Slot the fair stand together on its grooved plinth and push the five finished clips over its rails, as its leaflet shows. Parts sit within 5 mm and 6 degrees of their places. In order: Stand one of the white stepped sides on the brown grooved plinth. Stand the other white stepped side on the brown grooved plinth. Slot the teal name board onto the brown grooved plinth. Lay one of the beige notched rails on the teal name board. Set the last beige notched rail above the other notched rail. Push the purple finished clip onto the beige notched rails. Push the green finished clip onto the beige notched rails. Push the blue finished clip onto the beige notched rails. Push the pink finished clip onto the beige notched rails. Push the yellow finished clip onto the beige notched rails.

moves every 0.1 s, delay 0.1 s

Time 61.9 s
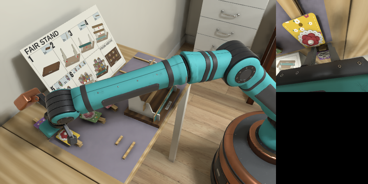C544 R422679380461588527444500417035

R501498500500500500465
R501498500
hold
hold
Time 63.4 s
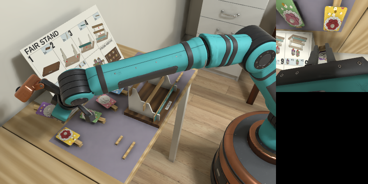C544 R433659387455584531477522405021

R555456532536453490500
R552459531537453489500
R550460530538454488500
R549461529539455488500
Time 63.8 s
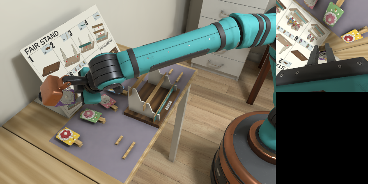C544 R448646397446576536525556421021

R549462528540456487500
R549463528541457486500
R548463528542458486500
R549464528543459485500
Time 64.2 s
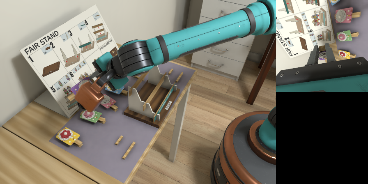C544 R462636405437567539560574470021

R550465529544461485500
R553466530545462484500
R555467532546463484500
R559468535546464484500
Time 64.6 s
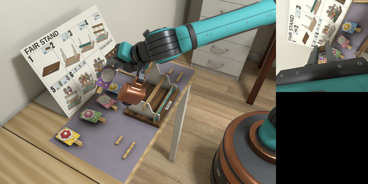C544 R477625414430559541571563531021

R561470537546465484500
R560475537542470486500
R555481535536475488500
R546488529528481491500
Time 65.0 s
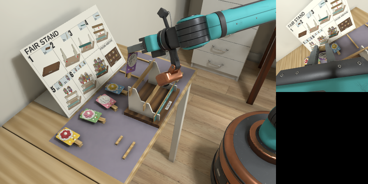C544 R494617425424551540558527577021

R537495525521486493500
R526502519514491495500
R517507514510494496500
R510507509506496498500
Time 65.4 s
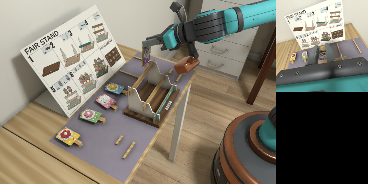C544 R505616433421547539546504589021

hold
hold
hold
hold
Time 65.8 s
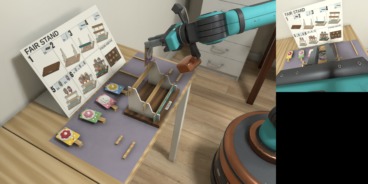C544 R506618435421547539544500590021

hold
R501503500501500500500
R501507500
R501510500
R502512500
R502513500
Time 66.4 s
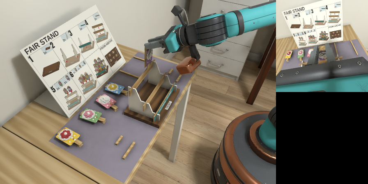C544 R506620435421547539544499590021

R502516500
R501518500
R501520500
R501519500
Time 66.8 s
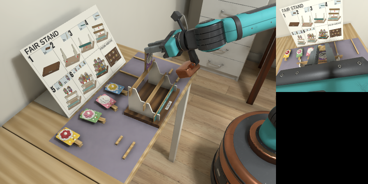C544 R506624435421547539544499590021

R502517500
R502514500
R502510500
hold
